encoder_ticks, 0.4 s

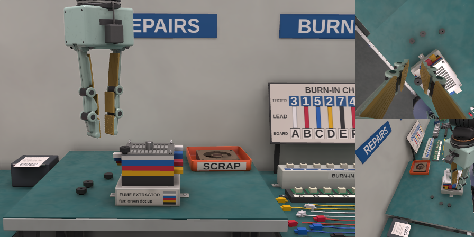R joints 23 44 97 0 39 23, 782 -315 164, -1 0 -100, -71 -70 0, 31. Torso joints 163. Base. Camera 613 602 334, 1 -99 -17, -100 -1 0
2306,2552,3148,2048,2495,2307,31,163,0,0,2048

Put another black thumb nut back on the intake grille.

2309,2601,3061,2045,2530,2109,31,163,0,0,2048
